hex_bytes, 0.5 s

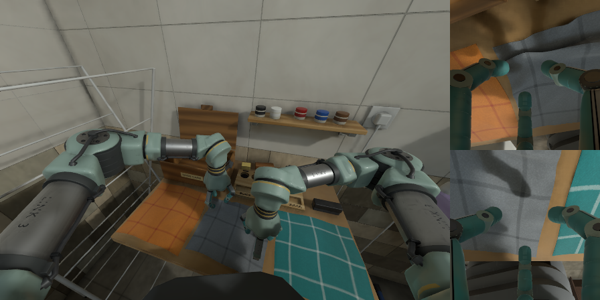R 102 486 235, 0 100 0, 68 0 -73, 61, tips 0 -39 146, 34 19 147, -33 19 147. L -28 482 382, 0 100 0, 100 0 -7, 44, tips 0 30 147, 26 -15 146, -26 -15 146. Base. Head -3 33. Camera 532, 0 55 83, 100 0 0

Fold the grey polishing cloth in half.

91178080480D80486377D8007A880084D82E8007AC8318007657BC8018038046CD8FA80087A8018727B780179B7C4801800800800800800
